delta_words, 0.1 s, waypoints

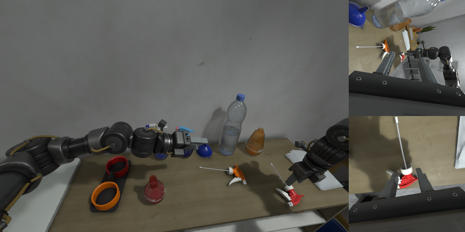R 492 562 360, -2 99 12, 97 0 23, 43. L 92 395 403, 90 32 29, 41 -83 -37, 56. Camera 632, 0 56 83, 100 0 0

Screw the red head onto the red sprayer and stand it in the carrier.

R right 2 down 21 tipaway 0 L right 0
